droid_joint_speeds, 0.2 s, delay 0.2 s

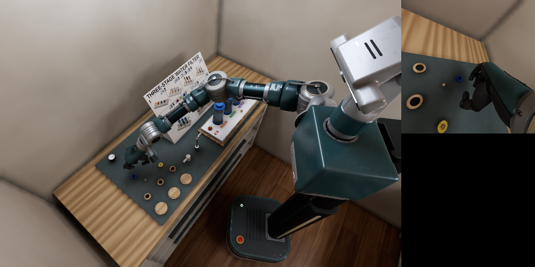R joints 75 21 -100 60 74 -34 19, 697 -24 74, -1 0 -100, 87 49 -1, 19, tips 17 23 107, 17 71 108, 6 44 74, -10 40 66, -22 39 60. Torso joints 767. Base. Camera 345 346 954, 9 -56 -82, -99 -16 0

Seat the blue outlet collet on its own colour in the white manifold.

[-0.14, -0.17, 0.03, -0.34, 0.03, 0.08, -0.04, 0.80, 0.000, 0.000, 0.000, 0.000, 0.000, 0.000, 0.000, 0.000, 0.000, 0.000, 0.000, 0.000, 0.000, 0.000, 0.000, 0.001, 0.000, 0.000, 0.00]
